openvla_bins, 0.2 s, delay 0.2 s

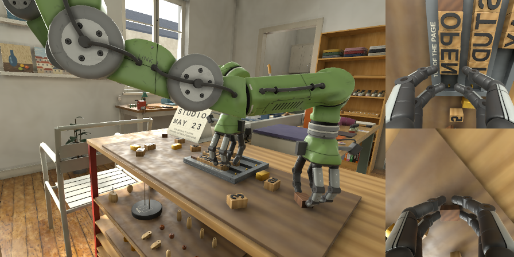R 287 163 518, -4 98 21, 0 21 -98, 8, tips 18 -13 143, 18 11 142, -18 25 146, -18 -25 147. L 108 101 675, -4 98 21, 73 -11 67, 46, tips 19 30 147, 18 -31 147, -18 -16 143, -18 17 143. Base. Camera 285, 3 -98 -20

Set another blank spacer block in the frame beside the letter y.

122 108 140 128 141 131 5 128 128 128 128 129 129 128 128 128 128 128 128 115 119 143 128 128 128 87 128 128 128 128 128 128 128 127 128 128 128 128 128 128 128
